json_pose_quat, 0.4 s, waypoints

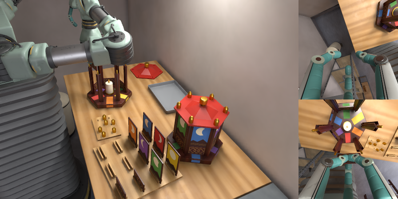R 376 -104 230, -4 -1 -100, -48 -88 3, 0, tips 0 -7 146, 6 2 146, -9 6 146. L 450 221 283, 0 0 -100, 0 -100 0, 43, tips 0 30 147, 25 -15 147, -25 -15 147. Base. Camera 60 -1008 713, 46 66 -60, 83 -55 4
{"right": {"position": [0.376, -0.104, 0.230], "rotation": [0.011, 0.969, -0.247, -0.018], "gripper": 0.000, "thumb": [0.000, -0.007, 0.146], "index": [0.006, 0.002, 0.146], "middle": [-0.009, 0.006, 0.146]}, "left": {"position": [0.450, 0.221, 0.283], "rotation": [0.000, -1.000, 0.000, 0.001], "gripper": 0.043, "thumb": [0.000, 0.030, 0.147], "index": [0.025, -0.015, 0.147], "middle": [-0.025, -0.015, 0.147]}, "base": [0.000, 0.000, 0.000]}

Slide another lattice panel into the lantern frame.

{"right": {"position": [0.376, -0.102, 0.203], "rotation": [0.014, 0.969, -0.246, -0.018], "gripper": 0.005, "thumb": [0.000, 0.006, 0.138], "index": [-0.011, -0.007, 0.134], "middle": [0.010, -0.006, 0.134]}, "left": {"position": [0.451, 0.222, 0.283], "gripper": 0.044, "index": [0.026, -0.015, 0.147], "middle": [-0.026, -0.015, 0.147]}}
